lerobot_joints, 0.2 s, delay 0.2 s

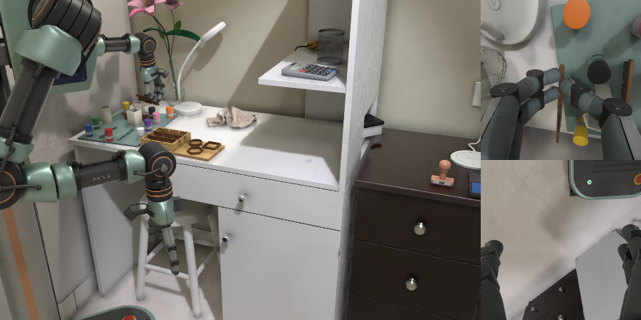R joints -40 9 128 7 -88 -85, 204 -259 763, 0 0 -100, 0 100 0, 126, tips 0 -75 146, 12 74 147, -12 74 147. L joints 7 54 66 46 -72 19, 446 663 830, 15 18 -97, -78 -58 -23, 0, tips 0 7 144, 12 -8 146, -12 -7 146. Torso joints 749. Base. Camera -27 -1233 1462, 36 83 -43, 91 -41 -2
{"right_j1.pos": -39.9, "right_j2.pos": 8.7, "right_j3.pos": 128.4, "right_j4.pos": 6.7, "right_j5.pos": -88.2, "right_j6.pos": -84.6, "right_grip.pos": 100, "right_thumb_x.pos": 0.0, "right_thumb_y.pos": -74.9, "right_thumb_z.pos": 145.6, "right_index_x.pos": 11.5, "right_index_y.pos": 73.6, "right_index_z.pos": 146.7, "right_middle_x.pos": -11.5, "right_middle_y.pos": 73.6, "right_middle_z.pos": 146.7, "left_j1.pos": 7.4, "left_j2.pos": 53.7, "left_j3.pos": 66.3, "left_j4.pos": 46.3, "left_j5.pos": -71.8, "left_j6.pos": 19.4, "left_grip.pos": 0, "left_thumb_x.pos": 0.0, "left_thumb_y.pos": 7.1, "left_thumb_z.pos": 144.3, "left_index_x.pos": 11.5, "left_index_y.pos": -7.6, "left_index_z.pos": 145.9, "left_middle_x.pos": -11.5, "left_middle_y.pos": -7.4, "left_middle_z.pos": 146.1, "t1.pos": 749.4, "forward.pos": 0.0, "left.pos": 0.0, "turn_left.pos": 0.0}

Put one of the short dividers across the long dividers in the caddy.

{"right_j1.pos": -39.8, "right_j2.pos": 8.7, "right_j3.pos": 128.4, "right_j4.pos": 6.7, "right_j5.pos": -88.2, "right_j6.pos": -84.6, "right_grip.pos": 100, "right_thumb_x.pos": 0.0, "right_thumb_y.pos": -74.9, "right_thumb_z.pos": 145.6, "right_index_x.pos": 11.5, "right_index_y.pos": 73.6, "right_index_z.pos": 146.8, "right_middle_x.pos": -11.5, "right_middle_y.pos": 73.6, "right_middle_z.pos": 146.8, "left_j1.pos": -3.8, "left_j2.pos": 55.4, "left_j3.pos": 87.8, "left_j4.pos": 41.7, "left_j5.pos": -72.3, "left_j6.pos": 21.2, "left_grip.pos": 0, "left_thumb_x.pos": 0.0, "left_thumb_y.pos": -18.4, "left_thumb_z.pos": 127.7, "left_index_x.pos": 11.5, "left_index_y.pos": 12.6, "left_index_z.pos": 134.8, "left_middle_x.pos": -11.5, "left_middle_y.pos": 14.5, "left_middle_z.pos": 134.1, "t1.pos": 749.3, "forward.pos": 0.0, "left.pos": 0.0, "turn_left.pos": 0.0}
